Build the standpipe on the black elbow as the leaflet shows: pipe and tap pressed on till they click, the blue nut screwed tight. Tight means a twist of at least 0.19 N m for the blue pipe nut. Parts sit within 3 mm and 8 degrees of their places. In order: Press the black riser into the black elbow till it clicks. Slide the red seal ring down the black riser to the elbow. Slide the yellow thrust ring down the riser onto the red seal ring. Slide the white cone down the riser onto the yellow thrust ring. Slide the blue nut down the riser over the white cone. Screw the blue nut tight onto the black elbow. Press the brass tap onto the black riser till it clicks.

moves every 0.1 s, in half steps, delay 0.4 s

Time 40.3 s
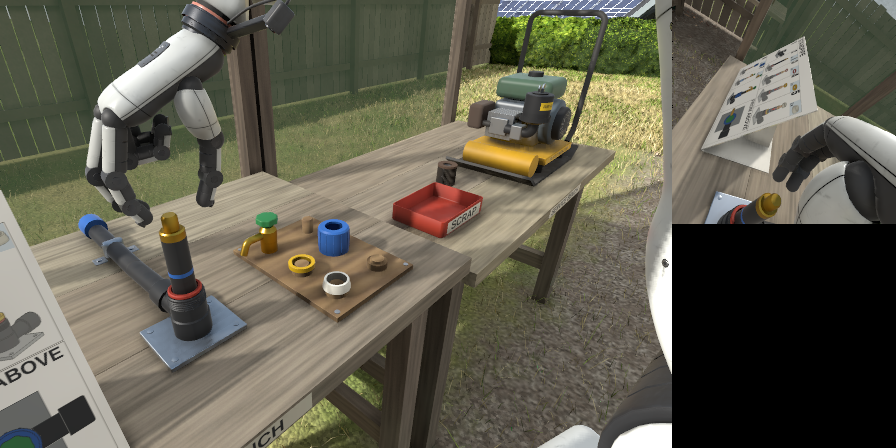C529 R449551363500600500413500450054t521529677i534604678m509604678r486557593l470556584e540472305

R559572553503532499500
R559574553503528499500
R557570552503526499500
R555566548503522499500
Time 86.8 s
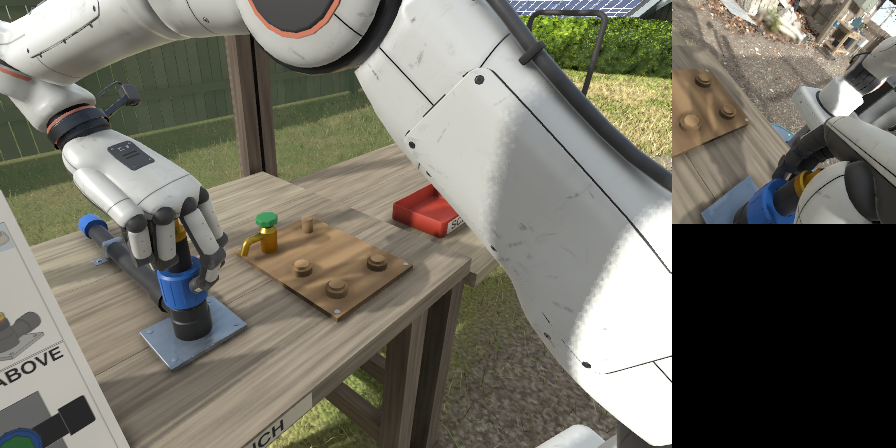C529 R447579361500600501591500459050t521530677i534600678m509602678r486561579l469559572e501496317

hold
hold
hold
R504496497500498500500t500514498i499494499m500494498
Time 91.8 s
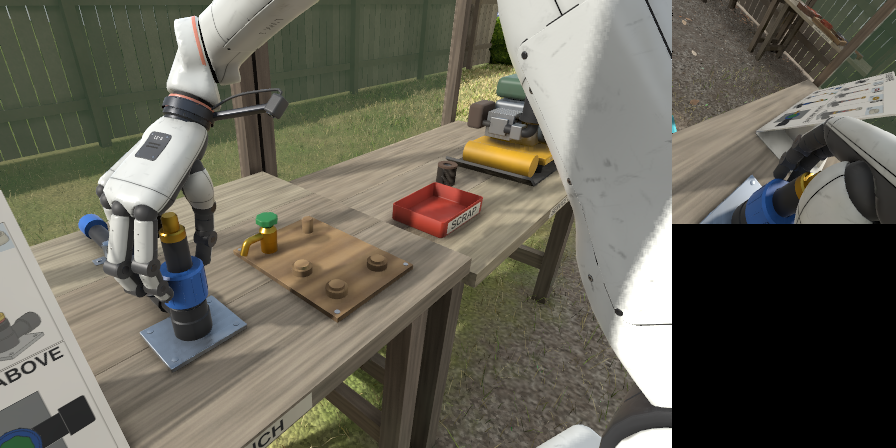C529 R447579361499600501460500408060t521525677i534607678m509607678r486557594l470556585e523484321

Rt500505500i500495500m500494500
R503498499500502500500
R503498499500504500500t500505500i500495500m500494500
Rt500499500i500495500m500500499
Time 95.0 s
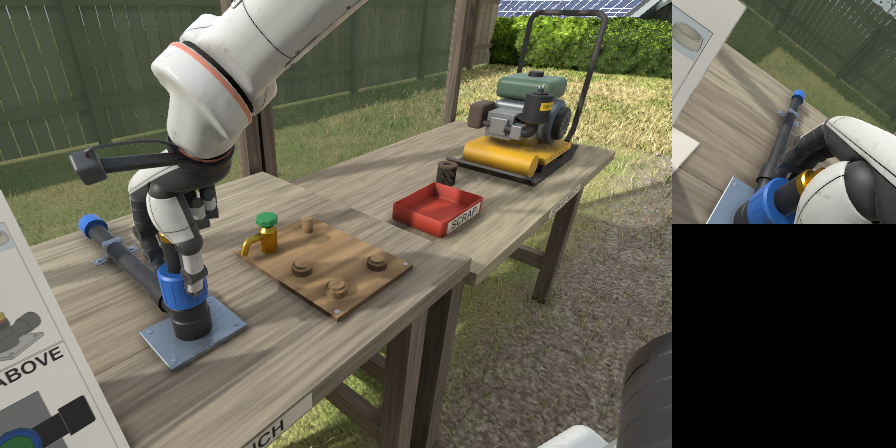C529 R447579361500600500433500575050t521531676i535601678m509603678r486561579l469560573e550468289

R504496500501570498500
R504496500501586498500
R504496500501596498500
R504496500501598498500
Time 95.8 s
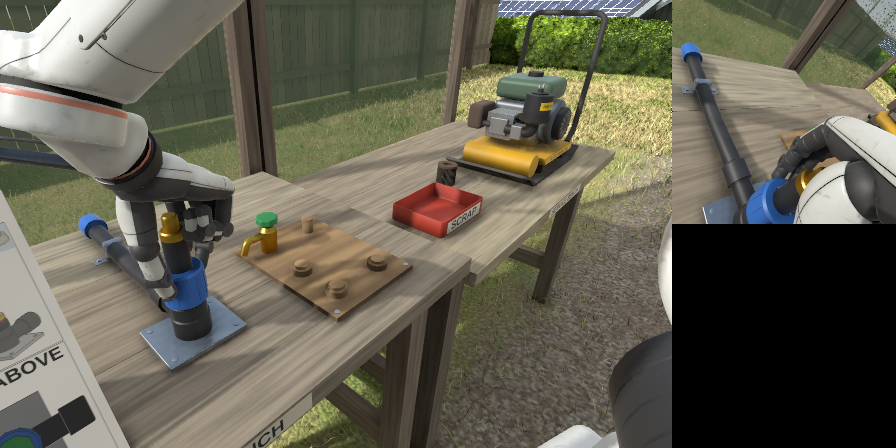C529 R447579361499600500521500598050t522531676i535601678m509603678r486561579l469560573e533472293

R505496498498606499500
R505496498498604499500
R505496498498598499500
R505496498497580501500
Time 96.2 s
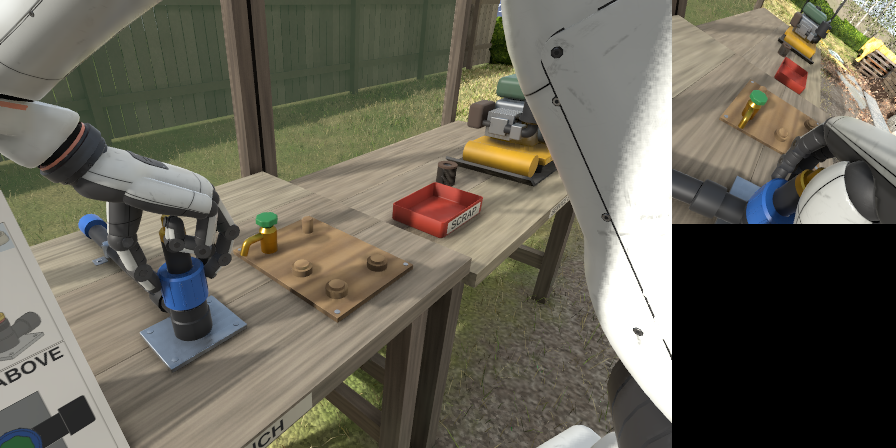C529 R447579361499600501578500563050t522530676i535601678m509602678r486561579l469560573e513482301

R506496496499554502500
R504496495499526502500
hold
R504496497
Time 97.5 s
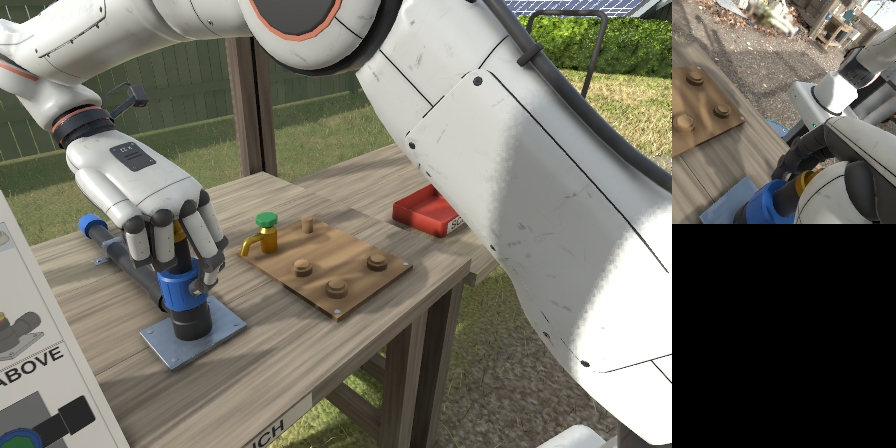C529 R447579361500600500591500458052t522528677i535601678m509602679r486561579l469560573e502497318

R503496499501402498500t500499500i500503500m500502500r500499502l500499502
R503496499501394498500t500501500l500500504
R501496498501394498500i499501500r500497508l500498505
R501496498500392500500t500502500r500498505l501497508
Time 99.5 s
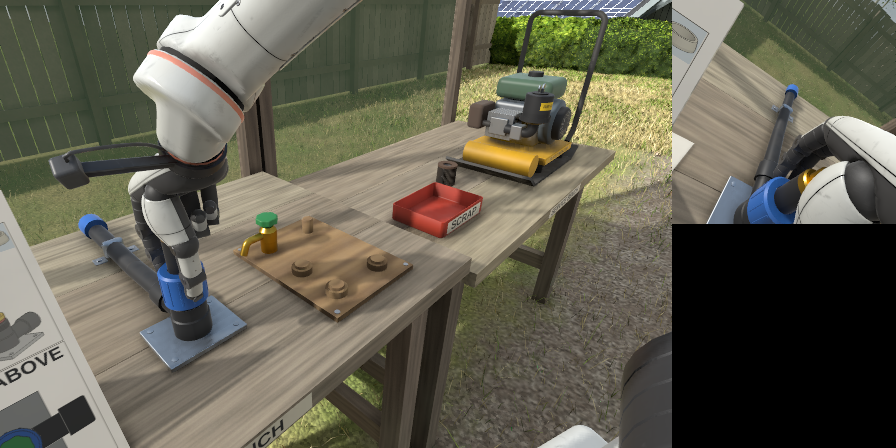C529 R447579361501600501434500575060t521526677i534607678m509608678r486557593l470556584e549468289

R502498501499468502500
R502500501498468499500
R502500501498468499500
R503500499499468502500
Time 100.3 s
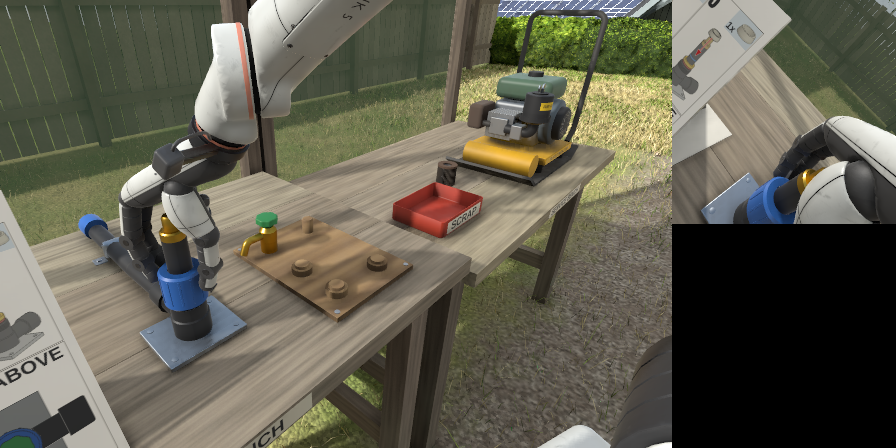C529 R447579361501600500407501536060t521526677i534607678m509607678r486557593l470556584e548469292

R502500501498434499500
R504500502498422499500
R504500500498410499500
R504500502496402498500
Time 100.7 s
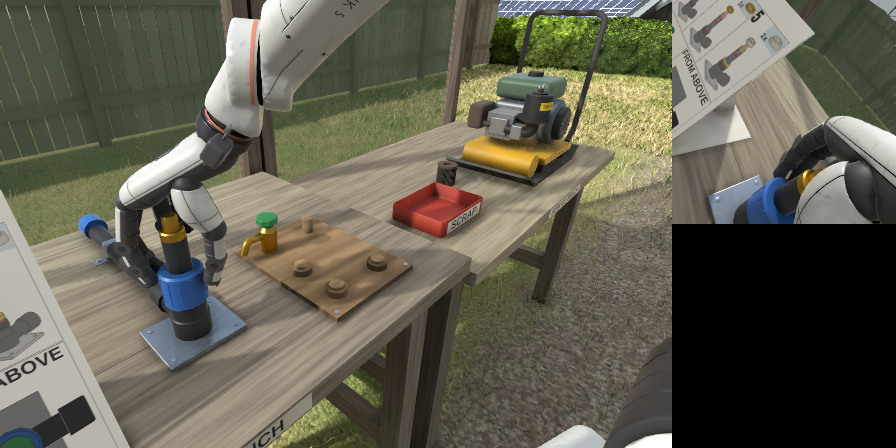C529 R447579361501600501400500507060t521526677i534607678m509607678r486557593l470556584e545470297

R502502501497396496500
R502502501497410496500
R503502499497432496500
R504500500497462496500
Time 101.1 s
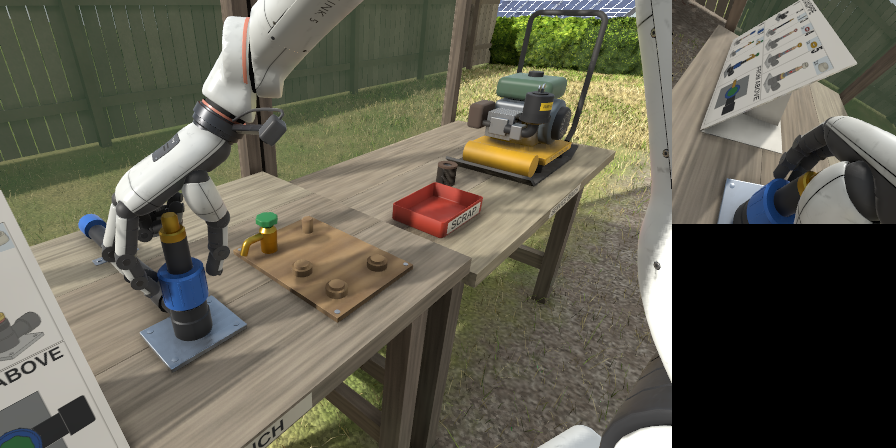C529 R447579361500600502413500452060t521526677i534607678m509607678r486557593l470556584e536474309

R504500500498486495500
hold
hold
R503498499500502500500t500502500i500498500m500499500
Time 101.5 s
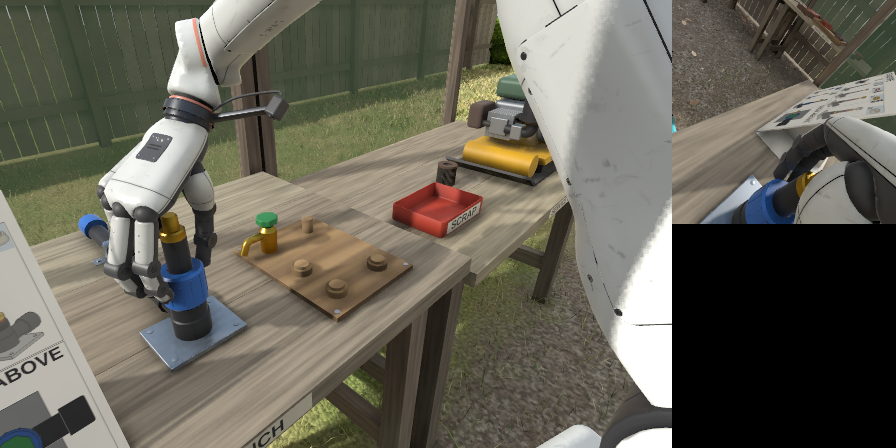C529 R446579361498600501456500410060t521526677i534607678m509607678r486557593l470556584e523484321

R503498499500504500500t500506500i500494500m500495500
hold
Rt500500499i500494500m500495500
Rt501502500i500499500m499500500
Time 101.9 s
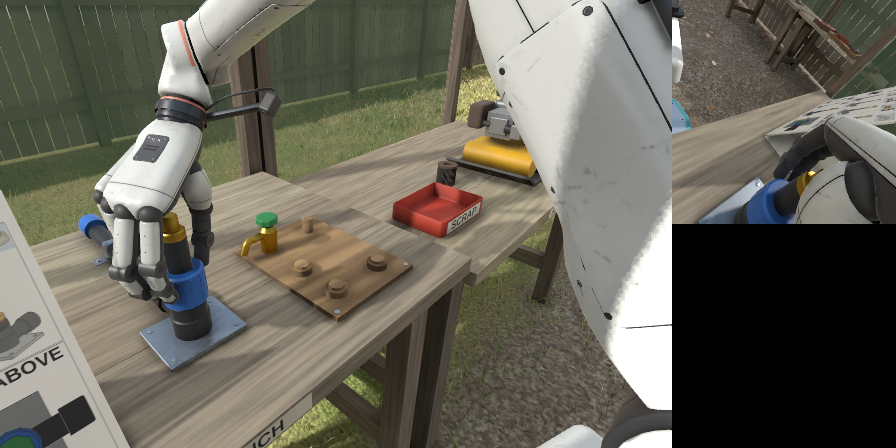C529 R447579361500600500466500406060t521526677i534607678m509607678r486557593l470556584e521486322

R503498499502506501500t501512498i499495499m500496499r499500498l500500499
R504498500502524501500t502522496i499492498m500492498r500500496l500500496
R503498499500546500500t502527494i499488497m500488496r500500496l501501496
R503498499500572500500t503526494r500500496l501501496
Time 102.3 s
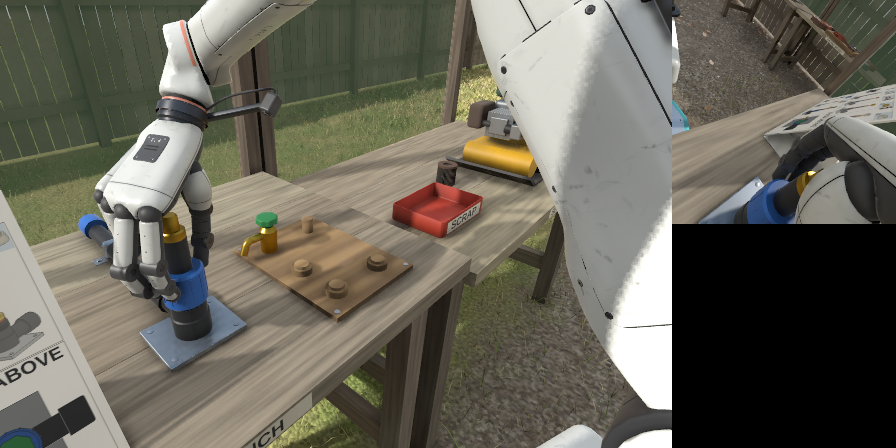C529 R447579361500600500465500406054t521528677i534602678m509603678r486557593l470556584e521485322

R504498497501592503500t503526494i498487497m499487496r500500496l501501497
R504498497503598504500r500501496l501501497
R503496499503596504500r500501496l500501497
R504496500504584502500
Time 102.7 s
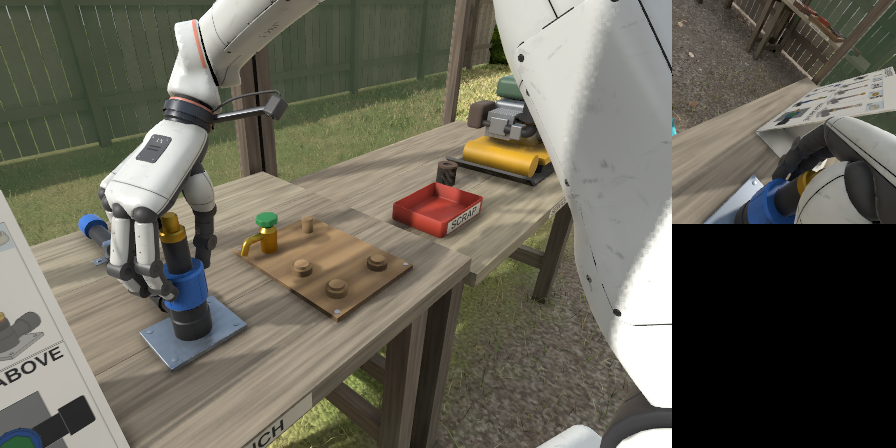C529 R447579361501600500449500414051t520530676i534601678m509603678r486557590l470556581e525483320

R504496500504572502500r499501496l500501497
R504496500504562502500
R504496500504556502500r499501497l500501497
R504496500504548502500
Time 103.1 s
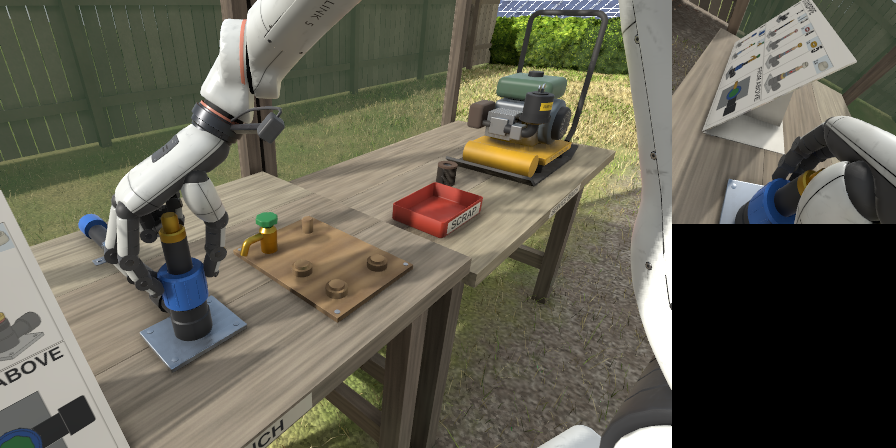C529 R447580361501600499409501458050t520530676i534601678m509603677r486557586l470557577e538473307

R504496500504538500500r500502498
R504496500503532499500
R504496500503532499500
R504496500502532501500
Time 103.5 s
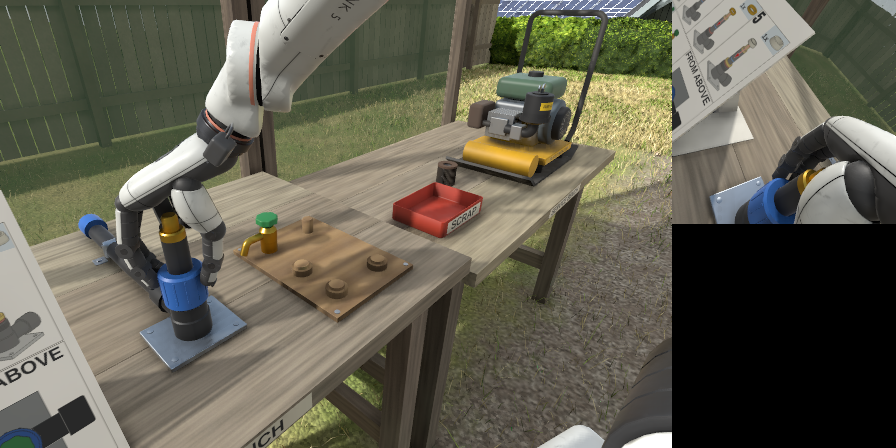C529 R446580361501600499400501510050t521531676i534601678m509603678r486558582l469559574e545469296

R505496498502530501500
R504496500503530499500
R503496499501532498500
R503496499500532500500
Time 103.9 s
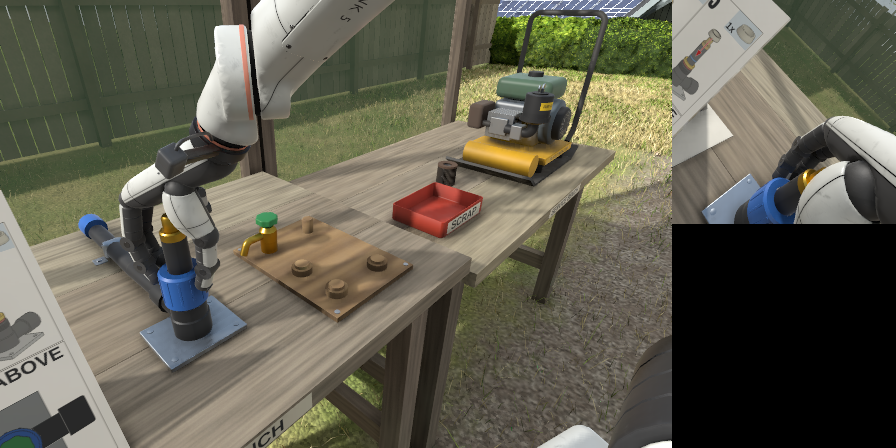C529 R447580361500600499409501541050t522531676i534602678m509603678r486560580l469559573e548469292

R505496498502532501500
R504496497503532499500
R503496499501532498500t501524495i498485497m500486496r499502499
R504496500501530498500
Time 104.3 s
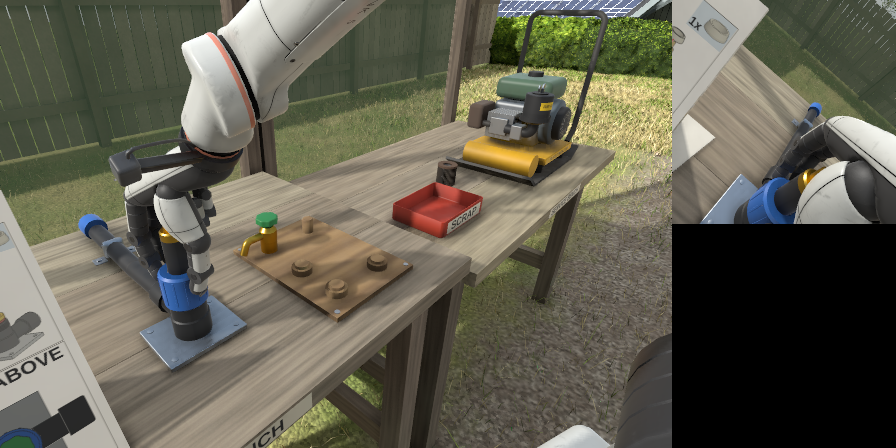C529 R447580361500600499421500561050t521531676i534602678m509604678r486560580l469559573e549468290

R505496498501538498500
R505496498501552498500
R504496500501562498500
R504496500503568499500
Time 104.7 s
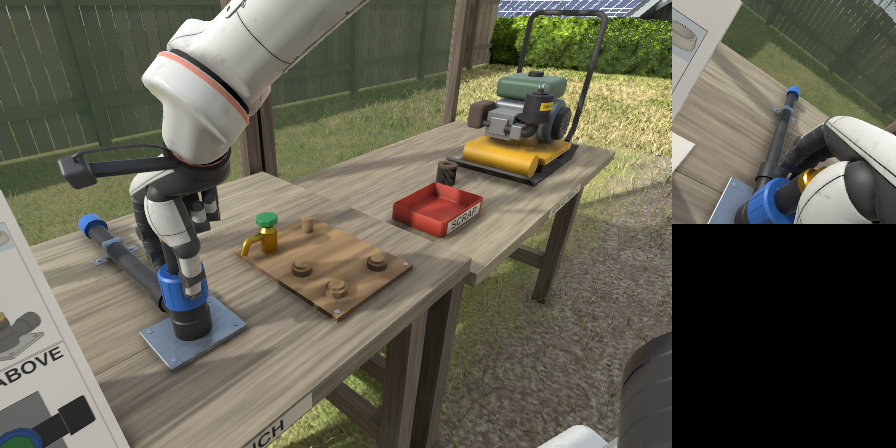C529 R447580361500600500435500576050t521531676i534602678m509604678r486560580l469559573e549468289

R504496500501580498500
R504496500501594498500
R504496500501600498500
R504496500501600498500
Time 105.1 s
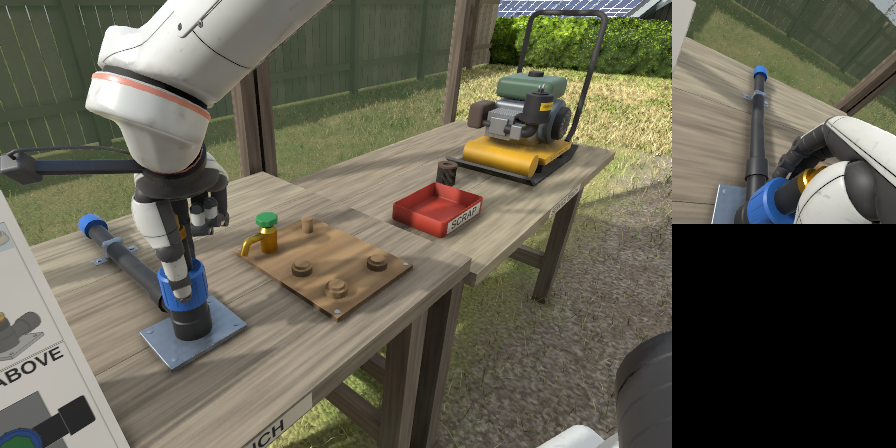C529 R447580361500600499469500595050t521532676i534602678m509604678r485561579l469559572e545469290

R505496498499586497500
R505496498499564497500
R505496498499548497500
R505496498499540497500
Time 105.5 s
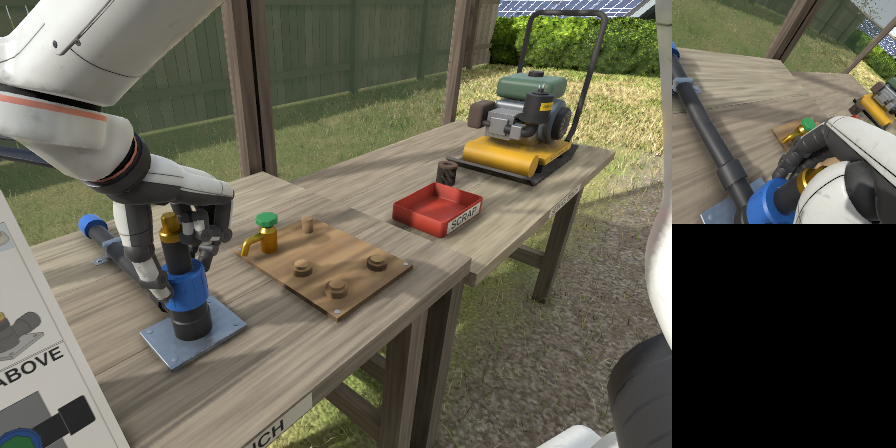C529 R446580361499600500525500597050t522531677i534602678m509603678r485561579l469559572e529473294

R505496498501534498500
R505496498500532500500t499525494i498486497
R506496496498532499500
R505496498498534499500
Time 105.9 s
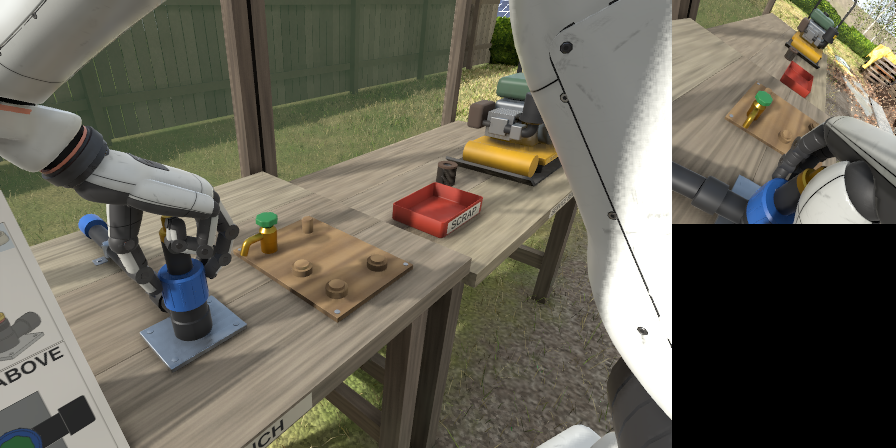C529 R446580361499600500577500564050t522531677i534602678m509603678r485561579l469559572e515480300

R506496496500534500500
R506496496500534500500
R506496496498534499500
R506496496498534499500
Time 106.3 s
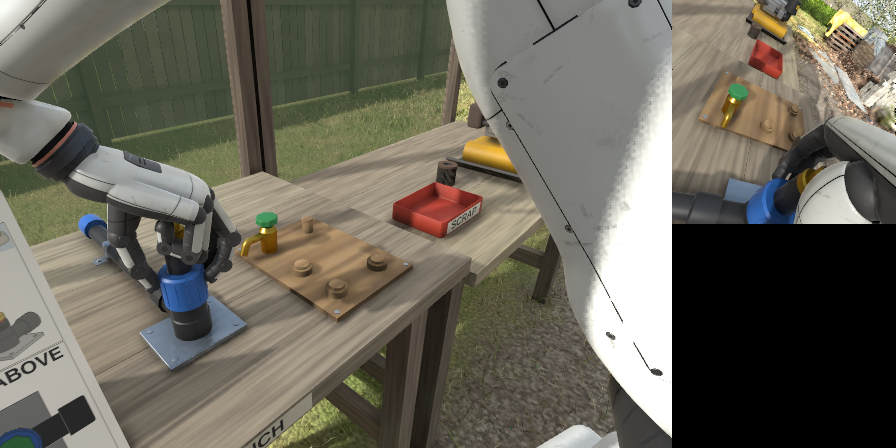C529 R446580361499600500591500542050t522530677i534601678m509603678r485561579l469559572e510485304

R506496496498534499500
R504496495498534499500
R504496495498534499500
R505496494500534500500
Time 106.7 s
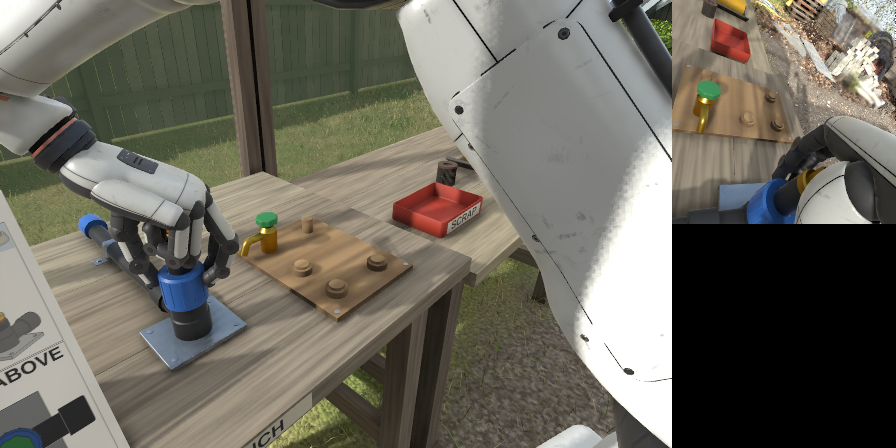C529 R446580361499600501599500517050t520530677i534601678m509603678r485561579l469559572e506489308

R505496494500526500500t505526494i498488497
R504498495497518501500
R504496495497514501500t507526494
R503498499500500500500
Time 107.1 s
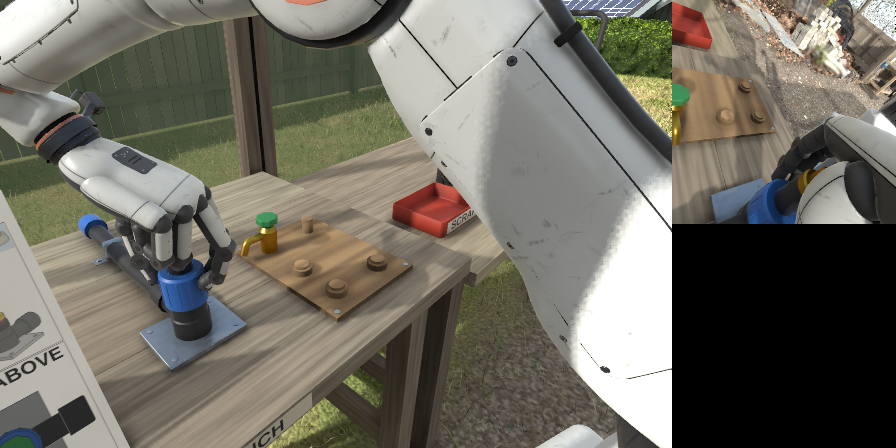C529 R446580362500600501600500491050t518530676i535600678m509603678r485561579l469559572e503493312

hold
Rt508526495i497488497
hold
hold
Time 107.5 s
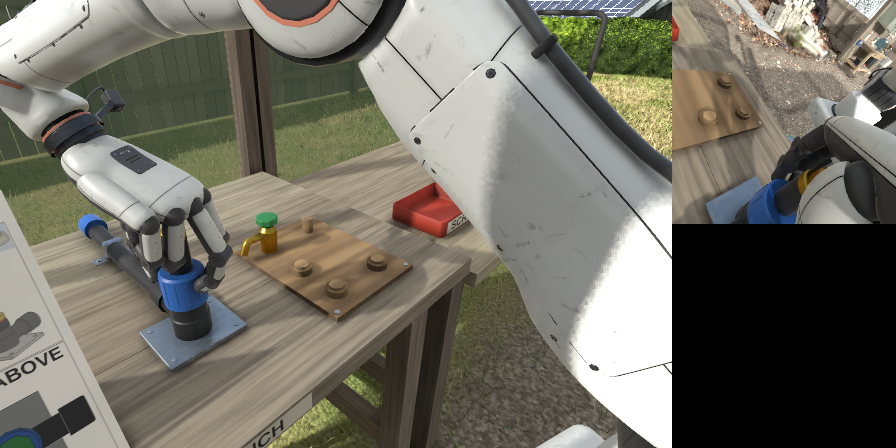C529 R447580362500600501597500477049t517530676i535600678m509602678r485561579l469559572e502495315

Rt506523495i497489497m500489496
R503496499t503511498i499495499m500495498
Rt500499500i501500500m500500501l500500501
Ri500501500m500501500l500500501
Rt500499500i500502500m500501500l501500500
R503494499500500500500t500499500i499502500m500502500l501500500
R503480499500496500500t500497500i500504500m500504500
R503460499500492500500t502493500i499508500m500507500r501497504l501498505
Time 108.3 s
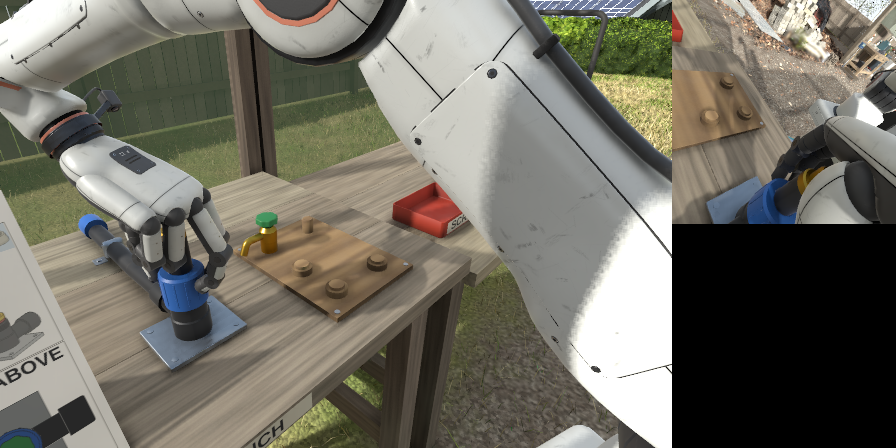C529 R446580361500600501598500479051t518529676i535601678m509603678r485561579l469559573e502495314

R503434499500488500500t503494500m500505500r501495506l500499505
R503414499500482500500t503497500i499504500r500499507l501499505
R503402499500478500500r500499504l501499503
R505398503501474498500r500500503l501500502
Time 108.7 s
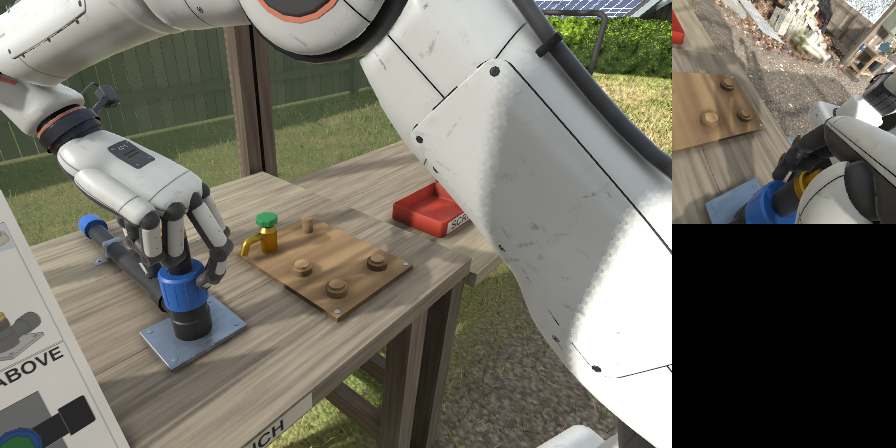C529 R446577361500600501598500481058t518526677i535605678m509607678r485561579l468559573e502495314

R511418523501464498500r500500503l500500502
R517442544501454498500r500500503l500500502
R525470559499446497500r500500503l500500502
R528492562501444498500r500500503l501500502
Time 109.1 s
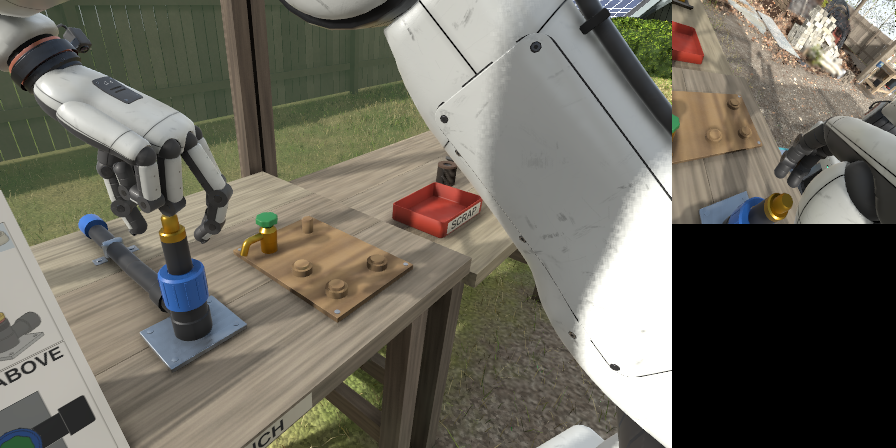C529 R447558362500600501600500495067t521522677i534611678m509611678r486558587l469557579e505491311

R526508561502444501500r500500503
R524514556502444501500r500500503l501499501
R522520552502444501500r500499502l500499501
R521524550502444501500l500499501
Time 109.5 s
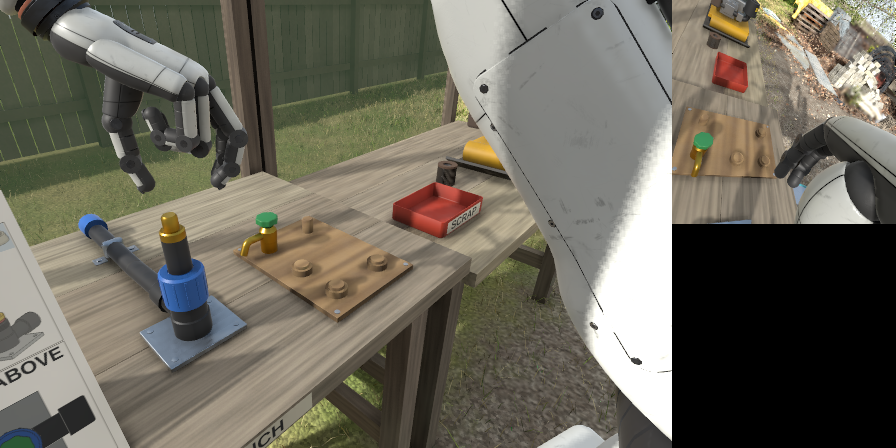C529 R450548372501600500595499531067t521522677i534611678m509611678r486558590l469557582e510486308

R520526547504446502500l500499501
R522528546504444502500l501499501
R521530548502444501500
R522530551502444501500
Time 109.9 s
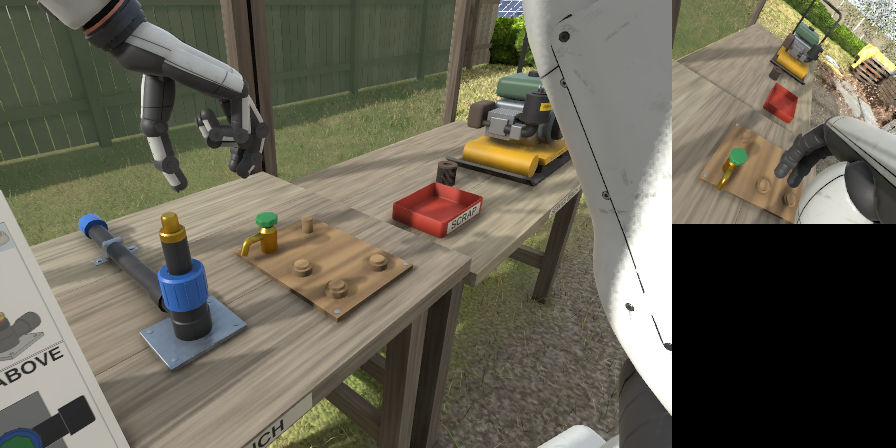C529 R455551382501600500578500563067t521522677i534611678m509611678r486557594l469556583e520479305

R524534556501444503500
R526536557503446504500
R527536559503450504500
R527536559501454503500
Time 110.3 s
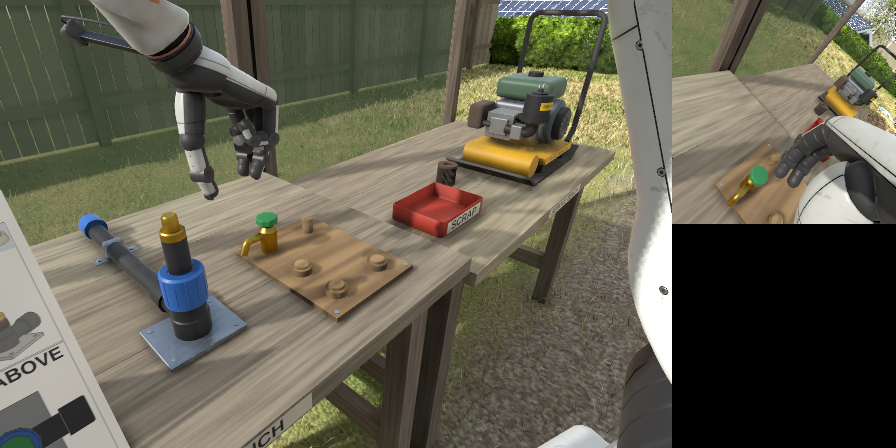C529 R459558393501600500545499589067t521522677i534611678m509611678r486557594l470555584e530474303

R522530551503466504500
R518522537503476504500
R509510518
hold
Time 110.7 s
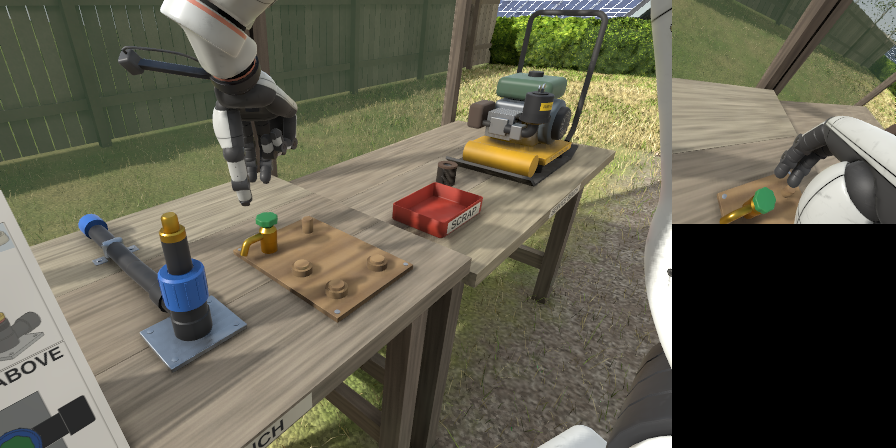C529 R464567407501600500502500600067t521522677i534611678m509611678r486557594l470555584e537472304

hold
R503498499502500501500
hold
hold
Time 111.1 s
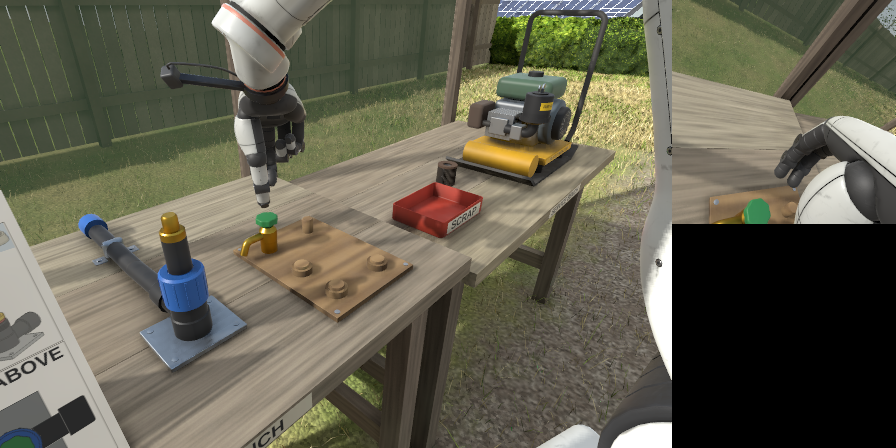C529 R466571414500600500487500599067t521522677i534611678m509611678r486557594l470555584e538473307

hold
hold
R501498498
R501500498
R501500498
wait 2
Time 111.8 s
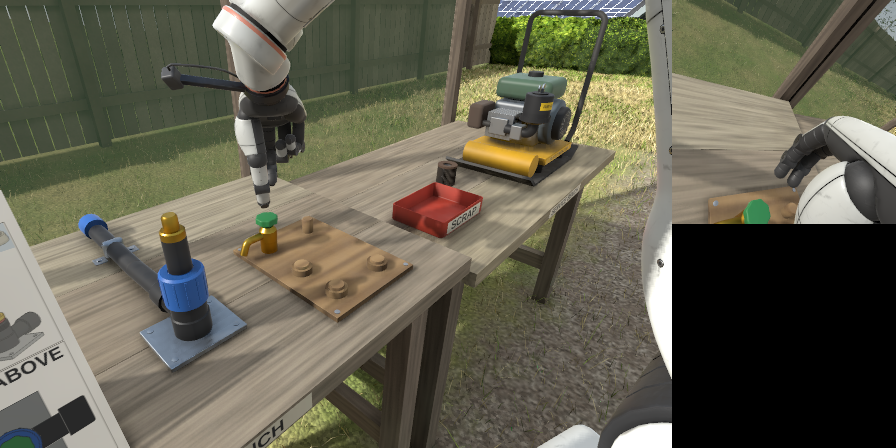C529 R467571414500600501487499599067t521522677i534611678m509611678r486557594l470555584e539473306

R501512498500504500500t500503500i500497500m500497500
R501530498498508499500t500509500i500492500m500495500
R501550498498510499500t500505500i500495500m500495500
R500554500499510502500t500504500i500495500m500495500
R501550498t500503500i500496500m500495500
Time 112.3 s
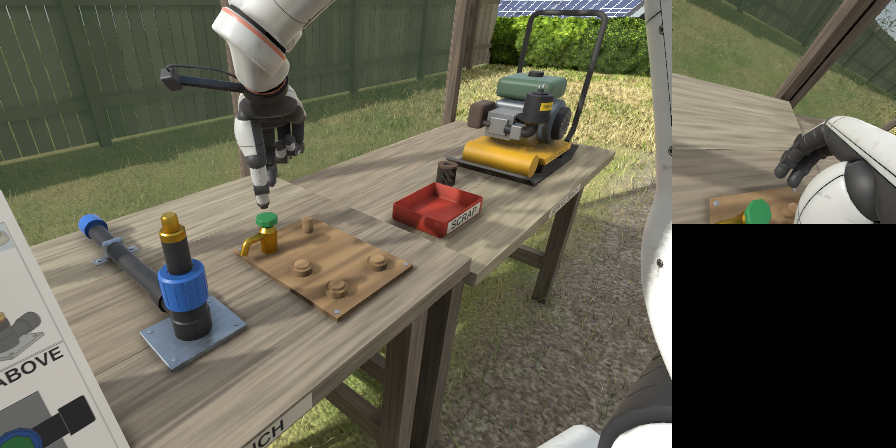C529 R466571414500600501487499599067t521522677i534611678m509611678r486557594l470555584e539473307

R501534498500502500500m500496500
R502516496t500500499i500499500m500499500
R501502498t500506499i500497499m500497499r500501498l500500499
Rt500501500i500499500m500499500r500501500l500500501
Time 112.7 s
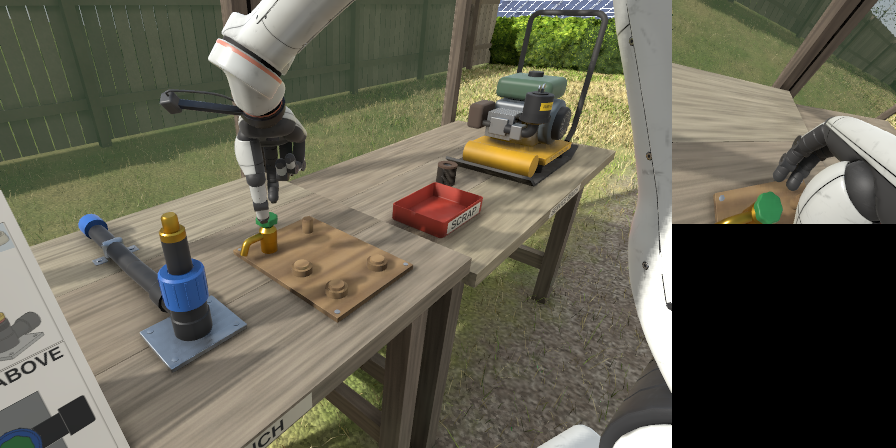C529 R466581414500600500494500600055t521528677i534604678m509605678r486557594l470555584e535475310

Rt500503500i500498500m500498500r500500499l500501500
Rt501509499i499495500m500495499r500500496l500501497
Rt500500501i500501500m500501500r500500501l501500500
R503498499t500502500i500497500m500496500r500500502
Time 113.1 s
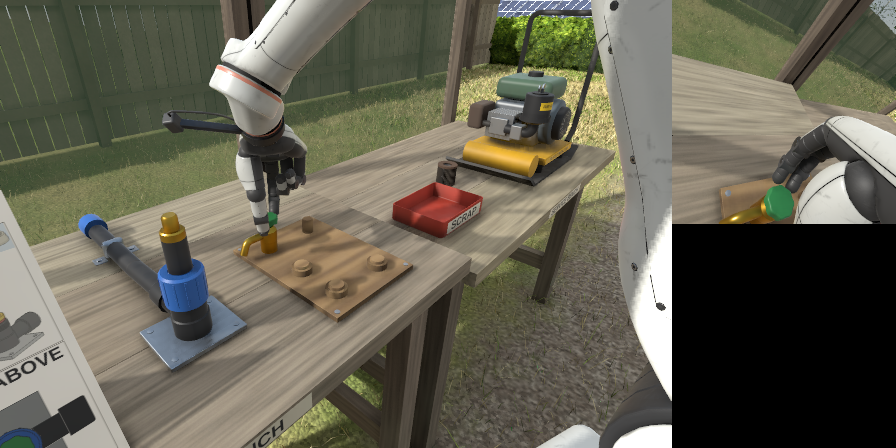C529 R466586414500600500495500600048t521531676i534600678m509601678r486557594l470555584e534476311

R504502502502500501500t499501501i501496501l500499502
Rt500504500i500496500
Rt500504500i500495500m500496500
Rt500506499i499495499r500500499
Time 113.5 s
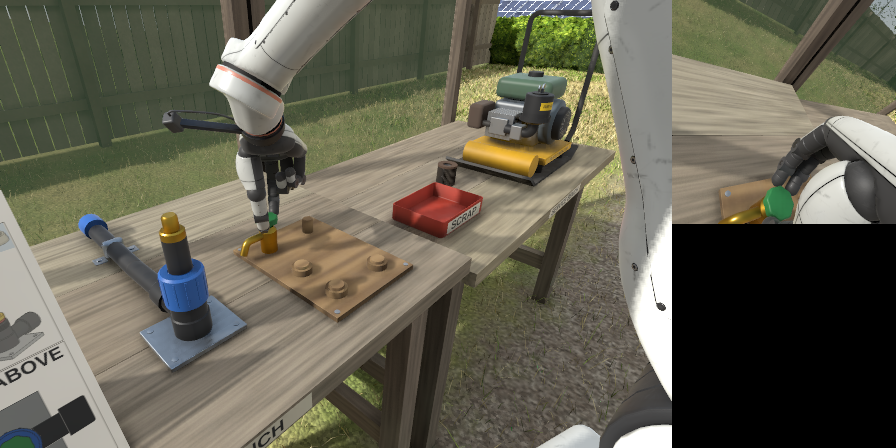C529 R466585414500600500495500600041t522536676i533598678m509599677r486557592l470556583e534476311

Rt502524493i498487496m500489496r500500496l501501497
Rt504540485i497480493m499482492l501501496
Rt505545482i497477492m499480491r500500496
Ri497476492m499479491r500500496l501501496
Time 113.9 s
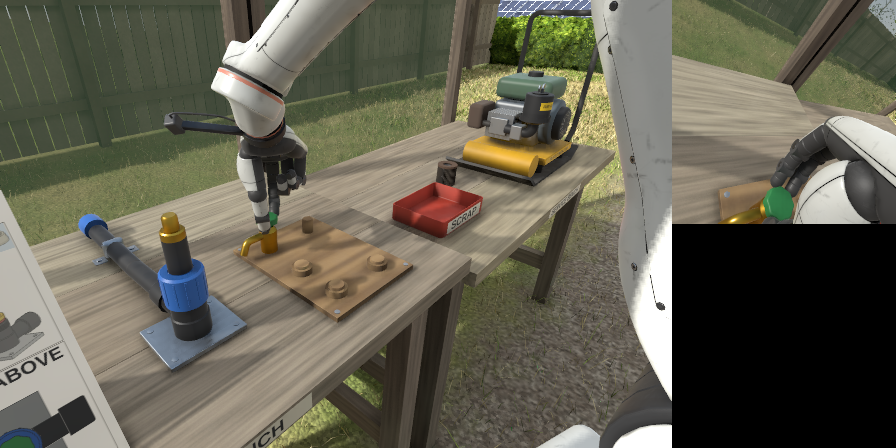C529 R466586415500600500495500600035t522538677i534594678m509595678r486557594l469555585e534476311

Rr500500496
Rr499500496l501501497
Rr499501496l500501497
hold
